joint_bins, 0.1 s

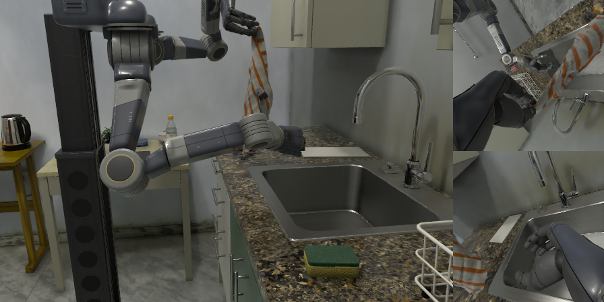R joints 89 33 -83 99 91 -58 13, 472 -166 1072, 1 91 -42, 100 -1 0, 43, tips 15 18 125, 21 76 126, 4 76 126, -12 76 121, -28 79 109. L joints 31 95 -38 107 95 -93 -85, 429 33 1377, 85 -31 -43, 52 64 57, 0, tips 15 -43 123, 22 -52 126, 8 -50 126, -13 -46 122, -27 -49 109. Torso joints 700. Base. Camera 190 -1165 1334, 12 95 -27, 99 -13 -1

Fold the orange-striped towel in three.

128 128 128 128 128 128 128 115 128 128 128 128 128 128 128 128 128 128 128 128 128 128 128 130 120 130 134 126 134 122 0 128 128 128 128 128 128 128 128 128 128 128 128 128 128 128 128 128 128 128
